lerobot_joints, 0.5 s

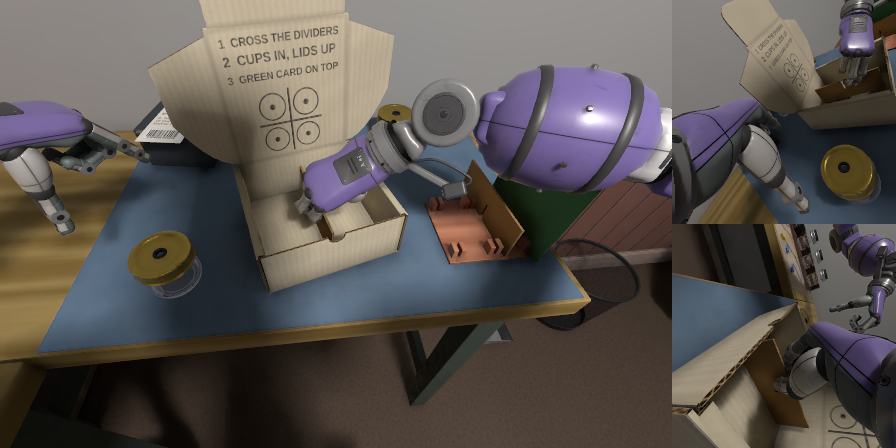R joints 104 48 -86 109 106 -43 -75, 490 -29 61, 46 27 -85, -42 91 6, 0, tips 16 40 123, 24 54 125, 6 51 125, -10 43 56. L joints 76 77 -38 126 81 -58 7, 472 228 152, 21 -7 -98, -77 61 -21, 72, tips 15 12 123, 16 -105 124, 6 -43 75, -10 -40 66. Torso joints 439. Base. Camera 161 -11 396, 66 -9 -75, -13 -99 0
{"right_j1.pos": 104.5, "right_j2.pos": 48.4, "right_j3.pos": -85.9, "right_j4.pos": 108.7, "right_j5.pos": 106.3, "right_j6.pos": -42.9, "right_j7.pos": -75.4, "right_grip.pos": 0, "right_thumb_x.pos": 15.8, "right_thumb_y.pos": 39.6, "right_thumb_z.pos": 123.5, "right_index_x.pos": 24.1, "right_index_y.pos": 54.0, "right_index_z.pos": 125.4, "right_middle_x.pos": 5.8, "right_middle_y.pos": 51.3, "right_middle_z.pos": 124.8, "right_ring_x.pos": -9.9, "right_ring_y.pos": 42.7, "right_ring_z.pos": 55.8, "left_j1.pos": 75.9, "left_j2.pos": 77.0, "left_j3.pos": -37.6, "left_j4.pos": 125.8, "left_j5.pos": 81.5, "left_j6.pos": -58.0, "left_j7.pos": 7.4, "left_grip.pos": 75, "left_thumb_x.pos": 15.1, "left_thumb_y.pos": 12.3, "left_thumb_z.pos": 123.0, "left_index_x.pos": 15.6, "left_index_y.pos": -105.3, "left_index_z.pos": 123.8, "left_middle_x.pos": 6.1, "left_middle_y.pos": -43.4, "left_middle_z.pos": 74.6, "left_ring_x.pos": -9.9, "left_ring_y.pos": -39.8, "left_ring_z.pos": 66.0, "t1.pos": 438.5, "forward.pos": 0.0, "left.pos": 0.0, "turn_left.pos": 0.0}

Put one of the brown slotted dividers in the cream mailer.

{"right_j1.pos": 103.9, "right_j2.pos": 48.3, "right_j3.pos": -85.9, "right_j4.pos": 108.7, "right_j5.pos": 106.0, "right_j6.pos": -42.5, "right_j7.pos": -75.7, "right_grip.pos": 3, "right_thumb_x.pos": 15.8, "right_thumb_y.pos": 37.2, "right_thumb_z.pos": 123.9, "right_index_x.pos": 24.0, "right_index_y.pos": 56.1, "right_index_z.pos": 125.3, "right_middle_x.pos": 6.2, "right_middle_y.pos": 54.4, "right_middle_z.pos": 125.2, "right_ring_x.pos": -9.9, "right_ring_y.pos": 42.7, "right_ring_z.pos": 55.8, "left_j1.pos": 76.0, "left_j2.pos": 77.0, "left_j3.pos": -37.6, "left_j4.pos": 125.8, "left_j5.pos": 81.5, "left_j6.pos": -58.0, "left_j7.pos": 7.4, "left_grip.pos": 75, "left_thumb_x.pos": 15.0, "left_thumb_y.pos": 12.0, "left_thumb_z.pos": 123.1, "left_index_x.pos": 15.5, "left_index_y.pos": -105.5, "left_index_z.pos": 124.2, "left_middle_x.pos": 6.3, "left_middle_y.pos": -43.6, "left_middle_z.pos": 74.6, "left_ring_x.pos": -9.8, "left_ring_y.pos": -39.8, "left_ring_z.pos": 65.9, "t1.pos": 438.5, "forward.pos": 0.0, "left.pos": 0.0, "turn_left.pos": 0.0}
